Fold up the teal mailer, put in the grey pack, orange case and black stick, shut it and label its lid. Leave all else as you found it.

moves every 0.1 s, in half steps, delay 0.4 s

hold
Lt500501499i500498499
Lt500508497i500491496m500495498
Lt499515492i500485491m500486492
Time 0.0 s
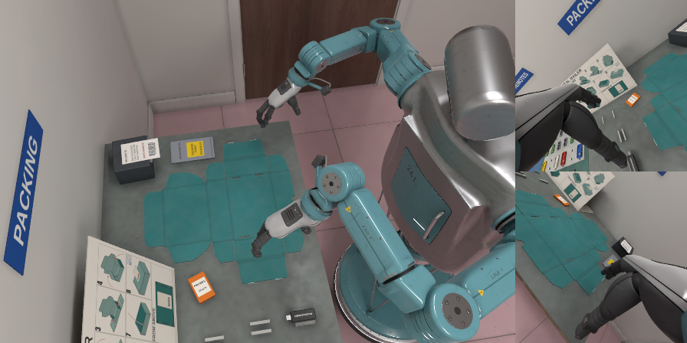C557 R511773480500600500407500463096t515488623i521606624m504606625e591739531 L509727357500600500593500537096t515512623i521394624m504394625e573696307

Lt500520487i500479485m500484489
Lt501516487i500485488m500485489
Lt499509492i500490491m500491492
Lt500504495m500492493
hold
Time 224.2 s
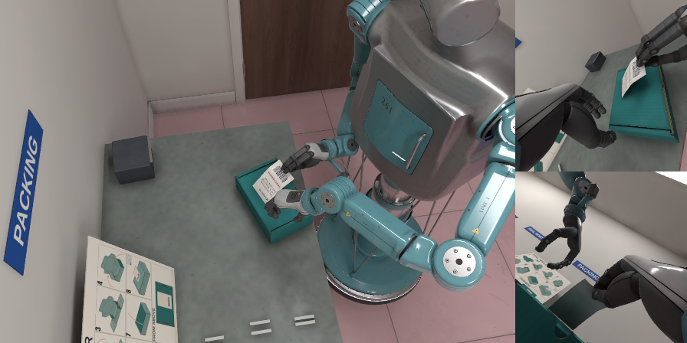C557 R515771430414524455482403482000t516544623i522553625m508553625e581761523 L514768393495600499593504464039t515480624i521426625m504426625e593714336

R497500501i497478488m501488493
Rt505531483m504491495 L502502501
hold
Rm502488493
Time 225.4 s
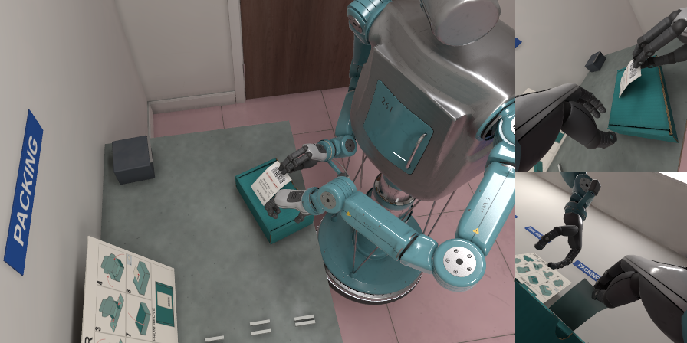C557 R512771429414524455482403482000t516544623i522553625m506552625e578762521 L514769393495600499593504464042t515481625i521425625m504425625e593714336

R512534507
R511530506
R507518504
hold
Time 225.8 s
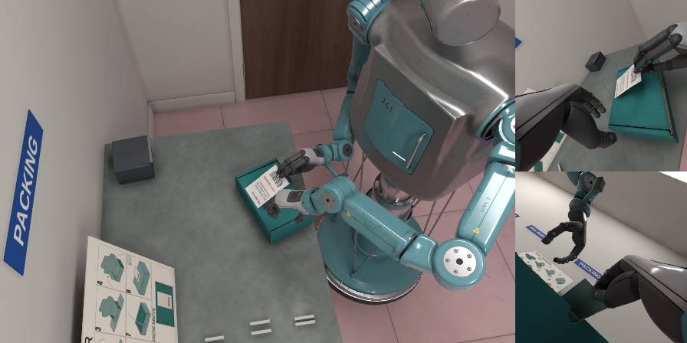C557 R513777430414524455482403482000t516544623i522553625m506552625e578763520 L514769393495600499593504464042t515481625i521425625m504425625e593714336

R500502500
hold
L497502505
L482508533
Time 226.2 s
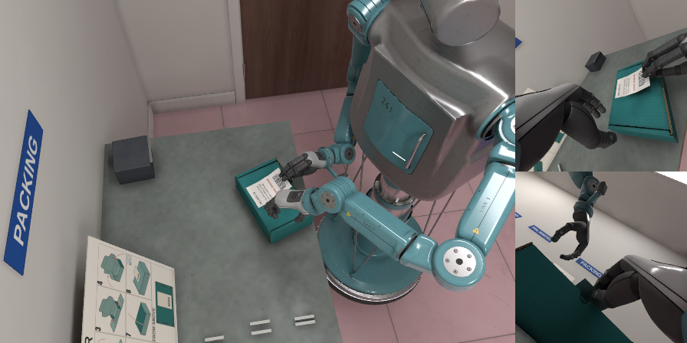C557 R514781431414524455482403482000t516544623i522553625m506552625e578763520 L514769393495600499593504464042t515481625i521425625m504425625e593714336

L465516565e446514546
L457522584e436516561
L456522586
L457524584
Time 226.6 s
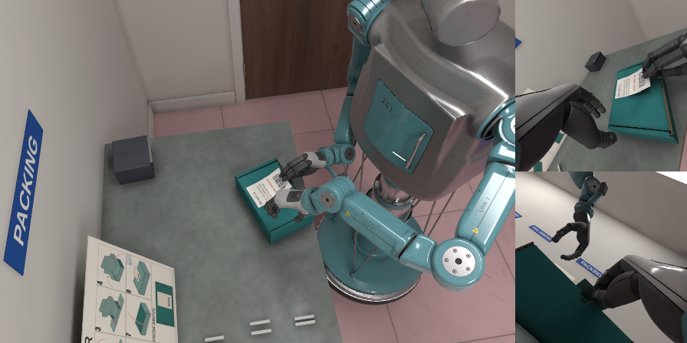C557 R514781430414524455482403482000t516544623i522553625m506552625e578763520 L511770398495600499593504464042t515481625i521425625m504425625e591715338

L460526578
L471532557
L483540532
L493538512
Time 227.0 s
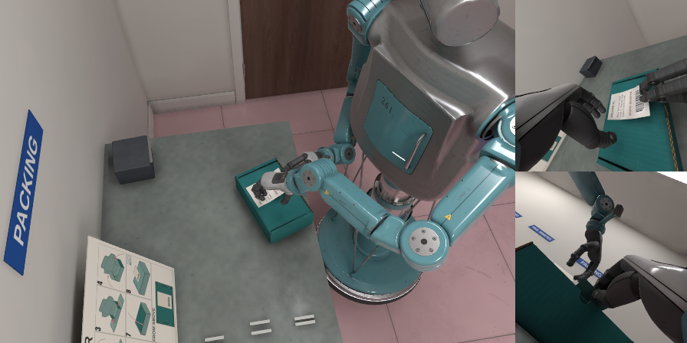C557 R514781431414524455482403482000t516544623i522553625m506552625e578763520 L503774413495600499593504464042t515481625i521425625m504425625e578719352

R501498498t502523489i498483492m499489494 L498534504
R500494500t501508497i499494498m499496498 L500528500
R500488500t500499500i500501500m501500500 L502526496
R500488500i501501500m501501500 L503526495
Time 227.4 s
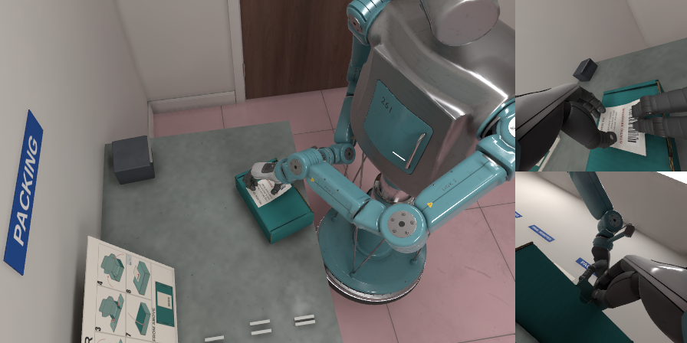C557 R514781431414524455482403482000t516544623i522553625m506553625e578763520 L498782422495600499593504464042t515482625i521425625m504425625e574724361

Rt500500499i501502500m501502500 L503526495
Rt500501499i500503500m500503500
Rt500497499i500506500m500506500
Rt500494499i500507500m499507500 Lt501498500
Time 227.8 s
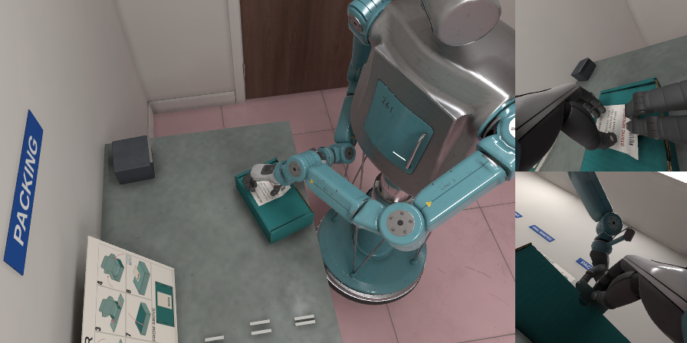C557 R514780430414524455482403482000t516539625i522554625m506554625e578763520 L498783422495600499593504464043t515482624i521425625m504425625e573725362

R503500504t499493500m498506500
R516500509t499494500 Lt501498501
R528498515t499496500i499501500
R535496519
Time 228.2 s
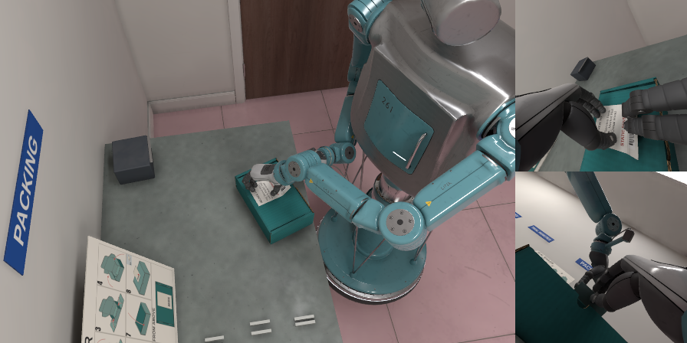C557 R514779430414524455482403482009t516535624i522560625m506559625e578763520 L498783422496600499593503464043t515482624i521425625m504424625e573725362

R543496521t498504499
R536498517t497506498 L504526493498500504500t497496500
Rt498507498 Lt495495500
Rt500503500 Lt495496500
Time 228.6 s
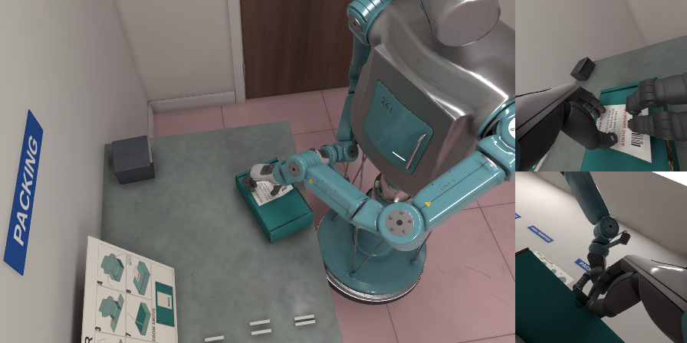C557 R518779433414524455483403483023t517524625i521562625m505563625e579762522 L498783423496600499593503464045t519485625i521425625m504424625e573724362

Lt495496500
R496500498 Lt494496500
Rt501499500i500502500m500501500 L500524491
R492490523504502493500t501493500i500507500m500507500e516488525 L512512499500502504500t493496499e507504490
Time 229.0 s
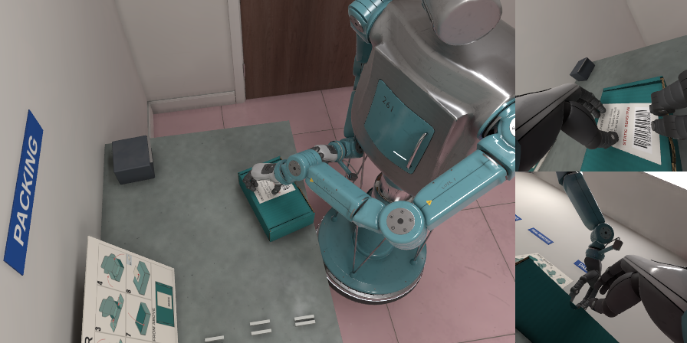C557 R522779435414524455482403482017t514531624i521562625m505563625e582760525 L499783423496600499593503463043t518483625i521425625m504424625e573725363

R483476561509502484500t500496500i500504500m500504500e527466564 L532490513500504504500t493495499
R482464588511502479500t500495500i500505500m500505500e528446588 L548488526500506504500
R483458595511502479500t500496500i500504500m500504500e524436590 L554498536501506503500t501501500
R483460595511502479500t500494500i500506500m500506500e523430585 L541516529500504500500t504503501
R480462592511502479500t500495500i500506500m500506500 L518522512500502500500
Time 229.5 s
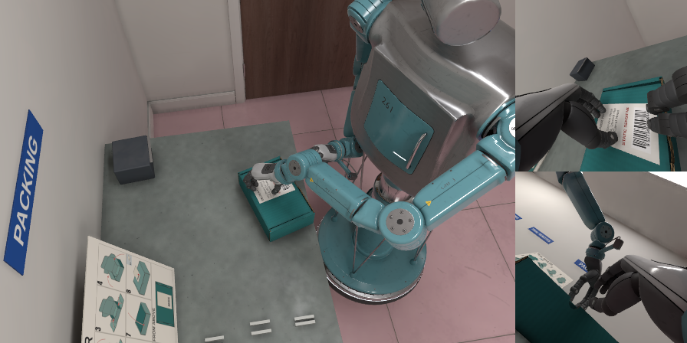C557 R521777438414528457479404480024t515527624i521566625m504566625e585757531 L500783423496600499593503463039t514479624i521425625m504424625e574724361

R485468574509502482500t500495500 L504516502
R490478549506502489500t500492500i500508500m500508500 L503514499t503502500
R494488524503502495500t500488500i500511500m500511500
R495496509 L501514498
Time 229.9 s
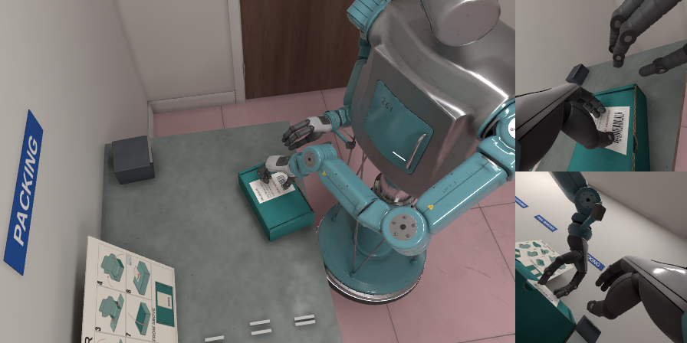C557 R517769461421547461461412471037t515521624i521573625m504573625e589742550 L509783430494600499591505460040t513480624i521425625m504424625e576727361

Lt504503501
Lt505503501
Lt505504501i500499500
L506486494t505504501
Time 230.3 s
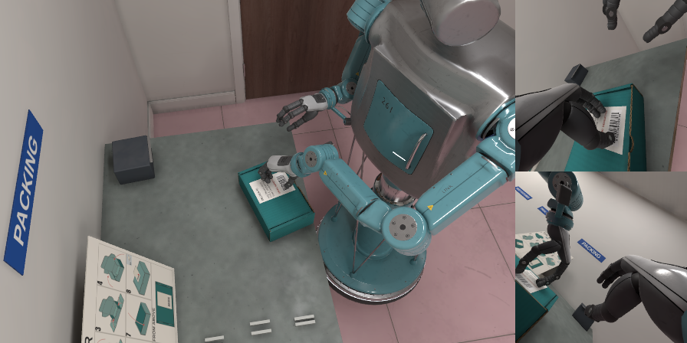C557 R515766468424553463456416469056t515512624i521583625m504583625e590736556 L509784430495600499591504459040t513480624i521425625m504424625e576727361

L509442487t506505501m500499500
L520422463t501505500i500497500m500496500
L542442434t498500500i500499500m500499500
L556466412t497504500i500494500m500494500e560470414
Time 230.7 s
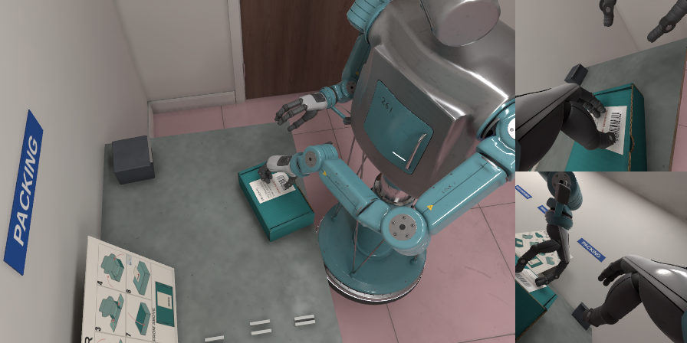C557 R515766468423553463457415469062t515508624i521586625m504585625e590736556 L510783429496600498591503459043t516482624i521424625m504424625e576727360

L560476405t498499500i500499500m500499500
L561478403t499505500i500494500m500494500
L560478405t499501500i500499500m500498500
L561476403t500506500i500495500m500495500
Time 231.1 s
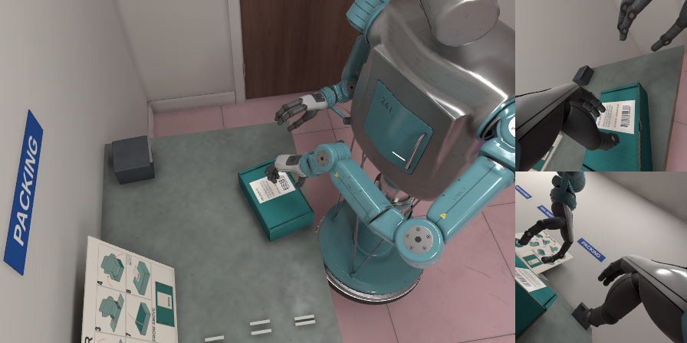C557 R515766468423553463457415469062t515508624i521586625m504585625e590736556 L519770414494600499591505459052t516487625i521420625m504420625e583720346

L560478405t500504500i500498500e599456442
L551482423t500505500i500495500m500495500
L534488450t500506500i500493500m500494500
L516494475
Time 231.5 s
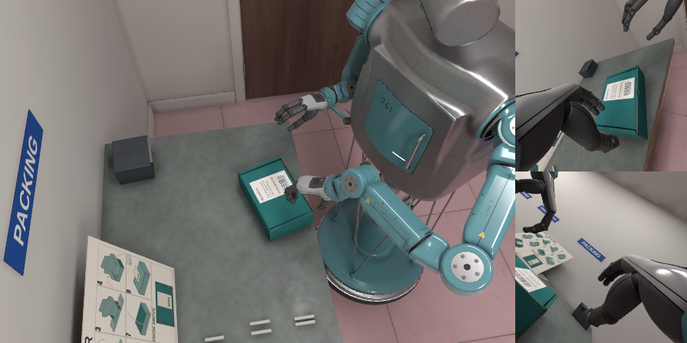C557 R515766468423553463457415469062t515508624i521586625m504585625e590736556 L531765397494600499591505459057t515489625i521417625m504417625e602714331

L504498488i500497500
hold
hold
hold
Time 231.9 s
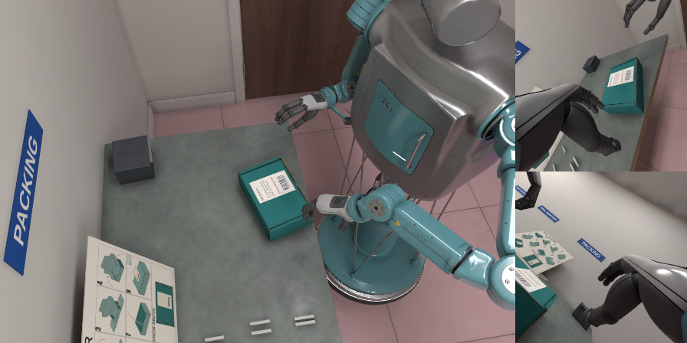C557 R515766468423553463457415469062t515508624i521586625m504585625e590736555 L539762385494600499591505459071t515496625i521410625m504410625e616708325

hold
hold
hold
hold
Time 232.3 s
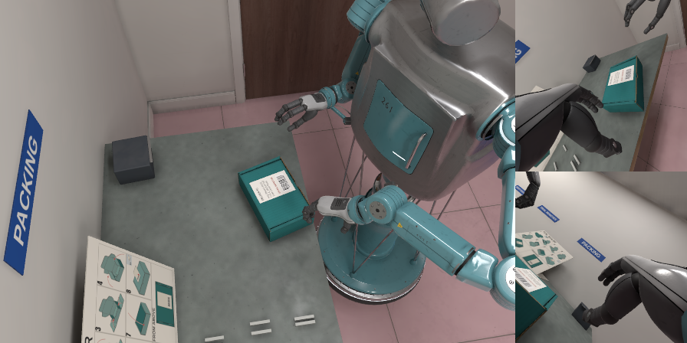C557 R515766468423553463457415469062t515508624i521586625m504585625e590736555 L539762385495600499591504459073t515497625i521409625m504409625e616708325

hold
hold
hold
hold
